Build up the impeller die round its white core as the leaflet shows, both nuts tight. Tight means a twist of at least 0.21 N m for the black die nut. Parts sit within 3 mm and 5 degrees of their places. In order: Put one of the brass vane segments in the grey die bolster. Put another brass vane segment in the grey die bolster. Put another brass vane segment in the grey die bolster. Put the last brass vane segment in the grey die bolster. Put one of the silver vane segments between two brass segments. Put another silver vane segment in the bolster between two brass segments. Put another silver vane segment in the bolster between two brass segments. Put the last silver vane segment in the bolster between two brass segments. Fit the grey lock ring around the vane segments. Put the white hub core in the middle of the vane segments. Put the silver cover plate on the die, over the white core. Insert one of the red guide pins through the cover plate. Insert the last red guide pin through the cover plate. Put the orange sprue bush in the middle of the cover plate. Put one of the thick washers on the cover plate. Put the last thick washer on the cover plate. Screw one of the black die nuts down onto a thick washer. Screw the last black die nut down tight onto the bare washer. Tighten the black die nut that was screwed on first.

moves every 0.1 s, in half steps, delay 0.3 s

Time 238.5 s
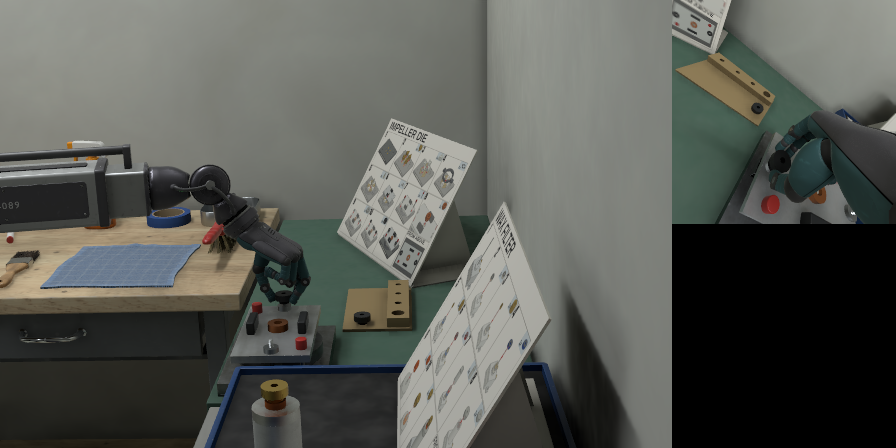C517 R473654643499600501594501467025t514528622i524568623m506566623r491530576l482532567e422603643

R504500501497608500500t503512497i500496499m500493498r500499496l502500496
R503500500499608501500t503508497i500498499m500494498r500499496l501500496
R503498500500608503500t503506498i500499499m499495498r500499496
R503500500500608503500t502505499i499499500m499496499r500500496
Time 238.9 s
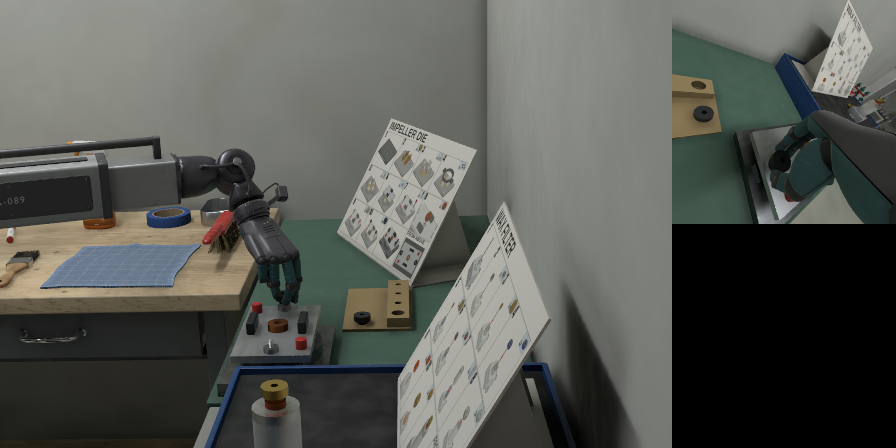C517 R473654643501600501541500409023t513529622i524567623m507566623r491529572l483531563e434603659

R503500500500600503500t502507498i499498500m500495498l500500501
R503498500499562501500t502511497i499495499m500493497r500500497l500500501
Rr500500496l500500499
R503498500500504503500t502510497
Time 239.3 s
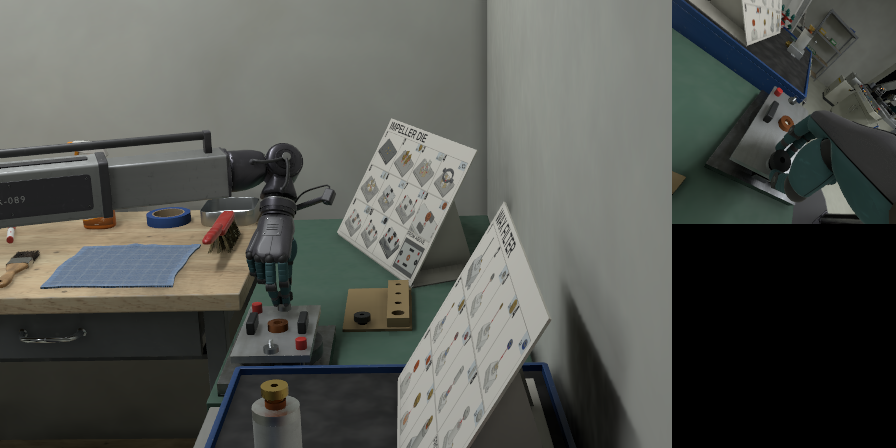C517 R473653643501600501464501407024t514528622i524568623m506566623r492529569l483531560e455603663

Rr500500496l501500498
Rm500493498
Rt502508498i500497500m500494499
Rt501503499i500499500m500498499r499500500l500500501
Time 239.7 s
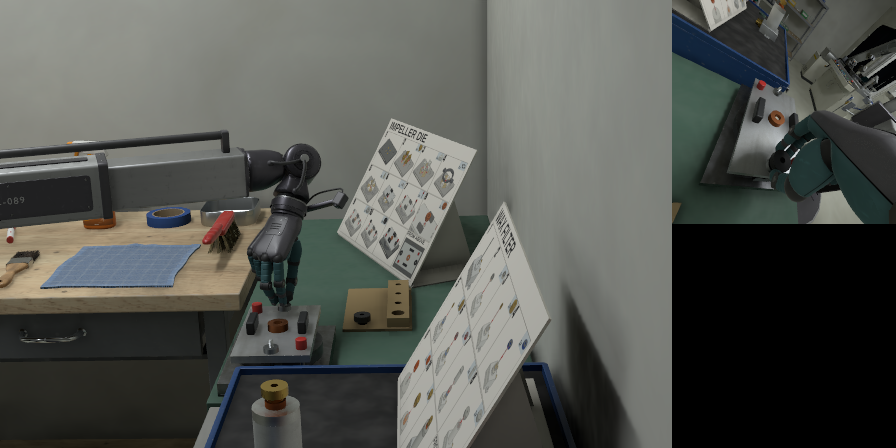C517 R473653643500600500455500410023t514529622i524567622m506566623r492529566l483531558e459603663

R500498500500498500500t500499500i500500499m500500499r500500501
Ri500501500m500501500
R501500501500490500500t500499500m500501500
R501500501500450500500i500501500m500501500
R501500501500406500500t500499500i500502500m500502500
